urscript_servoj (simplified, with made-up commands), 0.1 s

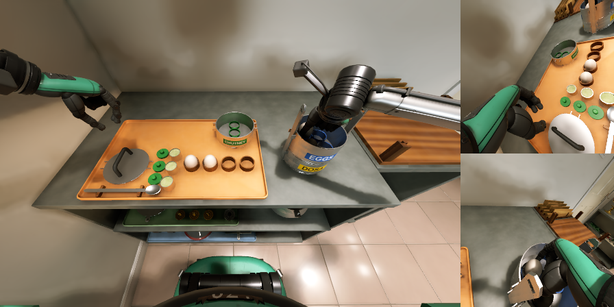R joints 97 64 -89 127 49 -93 117, 505 -236 921, 19 15 -97, 64 -77 0, 21, tips 15 22 124, 15 72 125, 6 44 66, -10 41 59, -22 41 54. L joints 96 90 -77 116 99 -62 -9, 472 322 978, 0 1 -100, -82 57 0, 22, tips 14 -29 125, 24 -65 125, 7 -66 125, -10 -40 66, -22 -39 59. Torso joints 203. Base. Head 0 42. Camera 158 0 1243, 62 0 -79, 0 -100 0
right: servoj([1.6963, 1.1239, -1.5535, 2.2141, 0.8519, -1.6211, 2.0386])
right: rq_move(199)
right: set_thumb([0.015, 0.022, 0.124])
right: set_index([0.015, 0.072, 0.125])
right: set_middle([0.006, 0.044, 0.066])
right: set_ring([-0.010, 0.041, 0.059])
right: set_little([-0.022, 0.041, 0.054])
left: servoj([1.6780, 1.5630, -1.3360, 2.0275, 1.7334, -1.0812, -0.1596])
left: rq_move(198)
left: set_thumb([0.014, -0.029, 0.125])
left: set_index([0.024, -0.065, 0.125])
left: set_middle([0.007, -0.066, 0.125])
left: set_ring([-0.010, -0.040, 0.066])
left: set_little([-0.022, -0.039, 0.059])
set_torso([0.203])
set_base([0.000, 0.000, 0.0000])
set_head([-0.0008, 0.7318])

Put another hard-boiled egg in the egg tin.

right: servoj([1.6697, 1.1236, -1.5670, 2.2130, 0.8203, -1.6032, 2.0543])
right: rq_move(238)
right: set_thumb([0.015, 0.029, 0.123])
right: set_index([0.015, 0.065, 0.124])
right: set_middle([0.006, 0.044, 0.067])
right: set_little([-0.021, 0.041, 0.054])
left: rq_move(197)
left: set_thumb([0.015, -0.028, 0.125])
left: set_little([-0.021, -0.039, 0.059])
set_base([0.000, 0.000, 0.0001])
